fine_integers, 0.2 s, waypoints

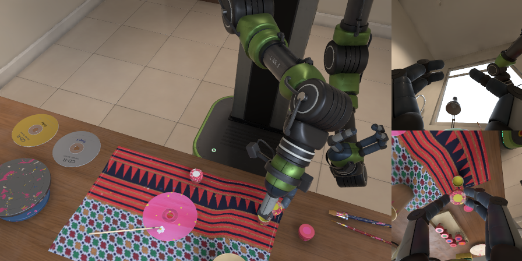R 706 158 82, 0 0 -100, -95 32 0, 25, tips 0 -20 146, 12 21 147, -12 21 147. L 431 315 96, 8 14 99, 42 -90 9, 42, tips 0 30 129, 12 -29 131, -12 -29 131. Camera 1110 140 702, -64 -24 -73, -36 93 1
70629,15823,8218,-18295,25505,-60,2460,0,-2048,14560,1152,2137,14683,-1152,2108,14654,43118,31522,9642,-1496,-1655,-26991,4179,0,3005,12934,1152,-2866,13067,-1151,-2901,13059

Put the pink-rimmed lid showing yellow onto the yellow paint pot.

70676,15754,8147,-18215,25463,-68,1033,0,-1423,14362,1152,1541,14514,-1151,1655,14481,43603,32148,9239,-1758,-2074,-27061,4124,0,3004,12924,1152,-2861,13059,-1151,-2908,13050
